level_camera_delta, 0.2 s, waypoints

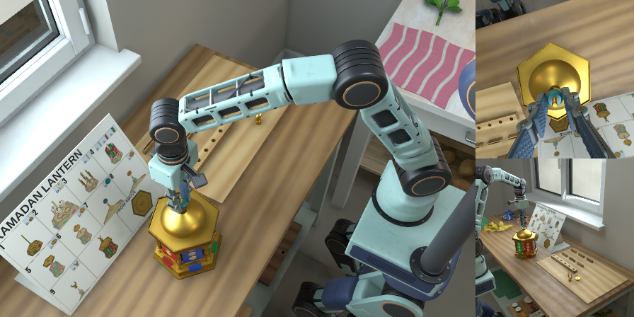R -125 997 602, 0 100 0, -51 0 -86, 26. Base. Camera 1242, 1 81 59, 100 -1 0

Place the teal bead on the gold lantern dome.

R500504500500500500474 B500500500
